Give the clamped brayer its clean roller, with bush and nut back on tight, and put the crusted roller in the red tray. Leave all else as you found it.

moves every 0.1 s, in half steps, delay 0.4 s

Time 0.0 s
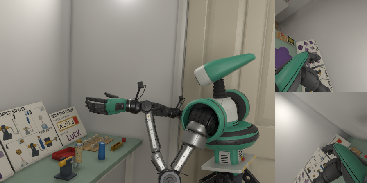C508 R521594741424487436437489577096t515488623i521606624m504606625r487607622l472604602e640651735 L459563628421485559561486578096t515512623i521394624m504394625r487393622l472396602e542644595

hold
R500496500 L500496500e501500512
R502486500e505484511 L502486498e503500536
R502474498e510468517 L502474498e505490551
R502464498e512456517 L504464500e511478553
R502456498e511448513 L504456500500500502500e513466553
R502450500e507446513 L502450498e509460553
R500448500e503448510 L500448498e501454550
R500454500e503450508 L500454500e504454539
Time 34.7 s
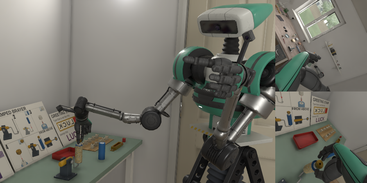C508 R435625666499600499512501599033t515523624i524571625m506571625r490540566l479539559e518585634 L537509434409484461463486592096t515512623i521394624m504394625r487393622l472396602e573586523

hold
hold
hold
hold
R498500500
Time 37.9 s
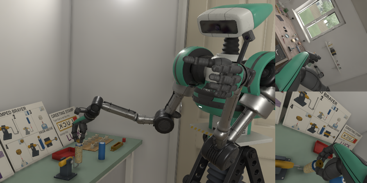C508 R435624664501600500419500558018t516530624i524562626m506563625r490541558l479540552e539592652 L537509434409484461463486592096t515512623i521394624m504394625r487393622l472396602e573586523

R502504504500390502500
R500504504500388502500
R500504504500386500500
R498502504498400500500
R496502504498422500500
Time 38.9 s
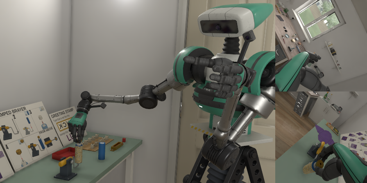C508 R436625665500600500480500402017t517530624i524560625m506562624r490543556l478542551e516567670 L537509434409484461463486592096t515512623i521394624m504394625r487393622l472396602e574586523

hold
Rt497514496i499493498m500493498
R496500502500502500500t499506498i500497499m500497499
R496500502500506500500t501500500i500501500m500500499
R498502502500518500500t500499500m500501500
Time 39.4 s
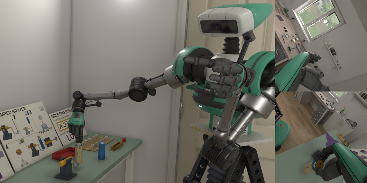C508 R436625665500600500509500400017t517530624i524561625m506562625r490543556l478542551e505558663 L537509434409484461463486592096t515512623i521394624m504394625r487393622l472396602e574586523

R500502502500532500500t500498500i499502500m500501500
R502502500498556500500t499498500i500502500m500502500e569564534
R502500500498578500500t500496500i500504500m500504500
R506500505498594498500t499495500i500507500m500506500r500498504l500498504e600572525
R506496503498602498500t498497500r500499504l500499503
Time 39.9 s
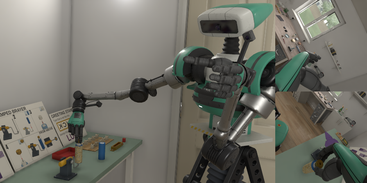C508 R435625665500600500503500400020t518528624i524562626m507563625r490543556l478542551e507560665 L537509434409484461463486592096t515512623i521394624m504394625r487393622l472396602e574586523

R504498502498606500500r500498507l501498506
R502498500498606500500r500500504e576550483
R500500498498606500500r500500503l500500503
R498500496500606498500r500500502l500500502
R498500496500606498500r500500502l500500502e511542429
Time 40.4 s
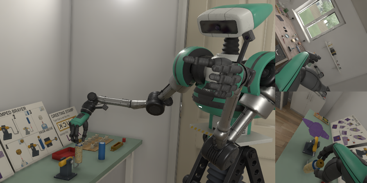C508 R436625665501600500436501423032t516523624i524569626m507569625r490541559l478541553e530577673 L537509434409484461463486592096t515512623i521394624m504394625r487393622l472396602e573586523

R496500496500606498500
R496500496500606496500r500500502
R496498496502606496500r500499501
R496498496502606496500r500499501l501499501
R497500494502606496500e426484427
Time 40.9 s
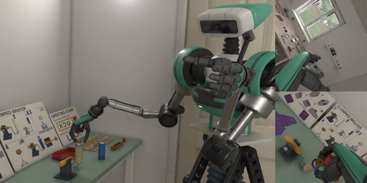C508 R436625665500600499401500513033t515523624i524570626m507570625r490541564l478540558e543590662 L537509434409484461463486592096t515512623i521394624m504394625r487393622l472396602e573586523

R494500495500606496500
R494498495500606496500
R496496496501606494500
R496496496501606494500
R498494496500586496500
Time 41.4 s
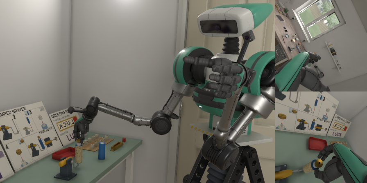C508 R436625665499600499458501591033t515523624i524571626m507570625r490540566l479539560e531592640 L537509434409484461463486592096t515512623i521394624m504394625r487393622l472396602e574586523

R498494496500544498500
R500496498500512498500
hold
hold
hold
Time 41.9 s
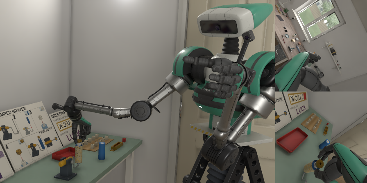C508 R435625665499600500549500587033t515523624i524571626m507570625r490540566l479539560e508575629 L537509434409485461463486592096t515512623i521394624m504394625r487393622l472396602e573586523

Rt500502500i500497499m500498500
Rt500504500i500494499m500496500
Rt500504500i500495500m500496500
Rt500504500m500496500
Rt500504500i500496500m500496500
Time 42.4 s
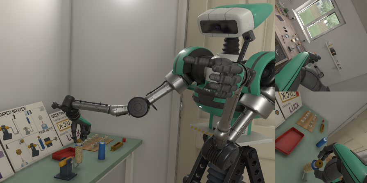C508 R435624665500600500554500584033t515523624i524571626m507570625r490540566l479539560e506573629 L537509434409484461463486592096t515512623i521394624m504394625r487393622l472396602e573586523

Ri500495500m500496500
Rt500504500i500499500m499500500
Rt500502500i499499500m500499500
Rt501508498i499496499m500496499r500500498l500501498
Rt501514495i499492497m500492497r500500497l500500497
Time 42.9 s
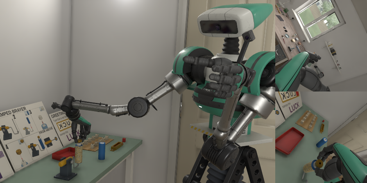C508 R435624665500600500554500584022t515528624i524565625m507565625r490540566l479539560e506573629 L537509434409484461463486592096t515512623i521394624m504394625r487393622l472396602e573586523

R500500500500496500500t501516495i499490497
R500500500500458500500t501516495i498489497m499491496r500500497l501500497
R500500500500414502500i498490497r500500497
R502500500500394502500m500492497l501501498e595580533
R502500500502388502500r500500497l500500498
R502500500502388502500
R502500500500388502500r500501497l500500498
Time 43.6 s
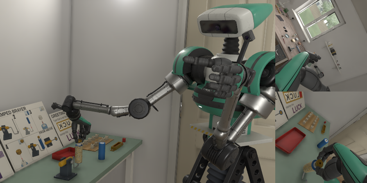C508 R435624665500600500543500590018t515531624i524563625m506563625r490540563l479539557e509577629 L537509434409484461463486592096t515512623i521394624m504394625r487393622l472396602e573586523

R502502500500388502500e573518579
R502502500500388504500
R502502500500388504500r499501498l500501499
R502502502500390502500
R502502502498390502500
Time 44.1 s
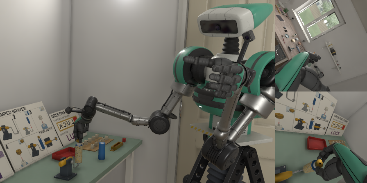C508 R435624665501600500444500583018t515531624i524563625m506562625r490540559l479539553e533592642 L537509434409484461463486592096t515512623i521394624m504394625r487393622l472396602e574586523

R502502502498388502500r500501499l500501499
R502502502498388502500e459452550
R502504502500388502500
R500504500500388502500
R500502500500390500500
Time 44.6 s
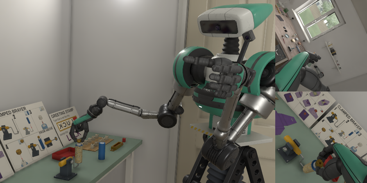C508 R435624664501600501400501492018t515531624i524563625m506563625r490541557l478541552e542588665 L537509434409484461463486592096t515512623i521394624m504394625r487393622l472396602e573586523

R500502500498408500500
R500502500498428500500
R500502500500438500500
R500500500502446500500
R500500500502468498500
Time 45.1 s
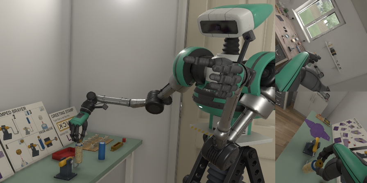C508 R435624665499600501457501410017t514530624i524563625m506562624r490542556l478541551e524573673 L537509434409484461463486592096t515512623i521394624m504394625r487393622l472396602e573586523

R500500500
hold
R500500500500500500500
R500500500
Rt502517495m500495498r500501500
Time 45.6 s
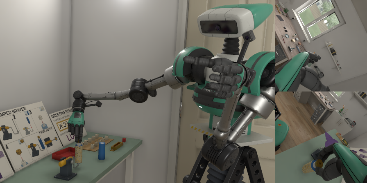C508 R435624665500600500508500400017t515530624i524563625m506562624r490542556l478541551e505559664 L537509434409484461463486592096t515512623i521394624m504394625r487393622l472396602e573586523

Rt502512497i499493498m500496499
R500500500500504500500t500503500i500498500m500499500r500500499
R502500500500510500500t500499500i500501500m500501500r500499500
R502502500500524500500t500499500i500502500m500501500
R502504502498540500500t500499500i500502500m500502500
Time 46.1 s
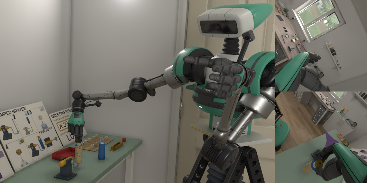C508 R435624665500600500509500400017t515530624i524563625m506562624r490543556l478541551e505558663 L537509434409484461463486592096t515512623i521394624m504394625r487393622l472396602e573586523

R502502502498562500500t500498500i500503500m500503500
R504500500498580500500t500496500i500505500m500506500r500500502l500499501
R504498500498594500500t501495500m500506500r500500504l500499503e598560527
R504498502498602500500t501497500m500504500r500499503
R502498502498606500500r500499506l501499505
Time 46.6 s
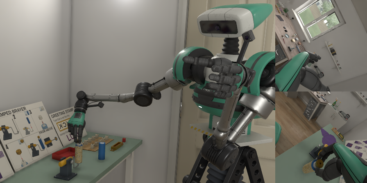C508 R435625665500600500485500401022t514527624i524565625m506564625r490542556l478541551e512565668 L537509434409484461463486592096t515512623i521394624m504394625r487393622l472396602e573586523

R502500500498606500500r500500504e570548484
R500498498498606500500r500500504l500500503
R498498496500606498500l500500502
R496500496500606498500r500500502l500500502
R496500496500606498500r500500502
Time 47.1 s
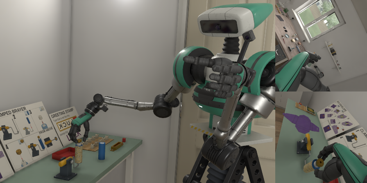C508 R436625665501600500413501451032t515523624i524570625m506570625r490541562l478540555e536579674 L537509434409484461463486592096t515512623i521394624m504394625r487393622l472396602e574586523

R496498496502606498500
R496498496502606496500r500499501
R496500496500606496500l501499501
R496498496500606496500
R496498496502606496500
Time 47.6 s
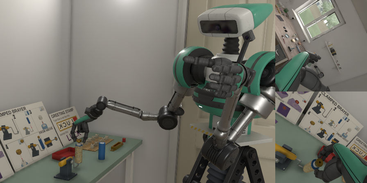C508 R436625665500600499412500547032t515523624i524570625m506570625r490541565l478540559e542590660 L537509434409484461463486592096t515512623i521394624m504394625r487393622l472396602e573586523

R494498495502606496500
R496496498500606496500
R496496498498604496500
R498496496500572496500
R498494496500530496500
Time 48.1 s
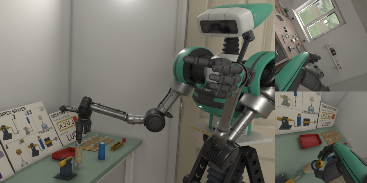C508 R435625665499600499492501600032t515523624i524570625m506570625r490540566l479539560e525589638 L537509434409484461463486592096t515512623i521394624m504394625r487393622l472396602e573586523

R500496498
hold
R502498498500500500500
hold
Rt500504500i500496500m500497500
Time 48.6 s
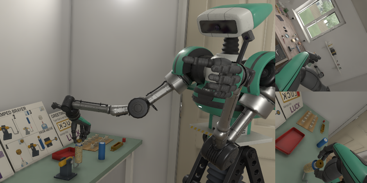C508 R435624665500600500553500585032t515523624i524570625m506570625r490540566l479539560e506574631 L537509434409485461463486592096t515512623i521394624m504394625r487393622l472396602e573586523

Rt500505500i500495500m500496500
Rt500505500m500496500
Rt500505500i500495500m500496500
Rt500504500i500497500m500496500
Rt500504500i499500500m500496500
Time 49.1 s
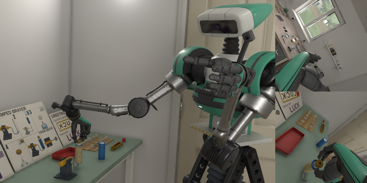C508 R435624665500600500553500585029t515525624i524568625m506569625r490540566l479539560e506574631 L537509434409484461463486592096t515512623i521394624m504394625r487393622l472396602e574586523

Rt500502499i499498499m500500499
R498500500t500508497i499494498m500497498r500500498l500501498
Rt501512496i499492498m500495498r500500497l500500497
Rt501511497
R500498500500486500500r500500497l501500497
R500500500500444502500m499494498r500500497
